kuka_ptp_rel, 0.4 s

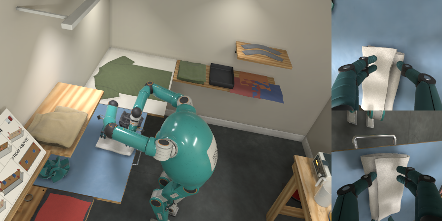R joints 100 46 -74 124 79 -67 0, 363 46 846, 0 38 -92, -18 91 38, 43, tips 0 -31 145, 12 29 146, -12 30 146. L joints 113 28 -84 73 -98 101 -12, 553 54 847, 7 39 -92, 18 -91 -37, 43, tips 0 31 146, 12 -30 147, -12 -30 147. Torso joints 404. Base. Camera -162 1332 2351, 18 -75 -64, -93 -33 13

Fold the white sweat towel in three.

R: PTP_REL {A1 3.68, A2 -4.11, A3 -1.25, A4 -2.49, A5 1.22, A6 -4.71, A7 2.21}
R: GRIP(43.8)
L: PTP_REL {A1 -1.42, A2 5.27, A3 2.22, A4 6.26, A5 0.52, A6 -2.95, A7 1.31}
L: GRIP(43.8)
